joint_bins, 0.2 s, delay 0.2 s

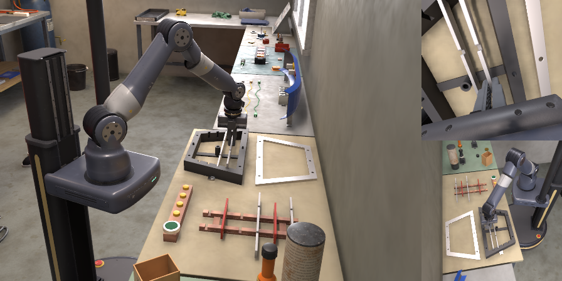R joints -59 49 78 1 52 131, 322 441 850, -1 3 -100, 96 29 0, 6. Torso joints 486. Camera 864 -978 1579, -37 82 -43, 91 42 2

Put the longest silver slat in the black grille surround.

126 134 124 125 128 131 0 128
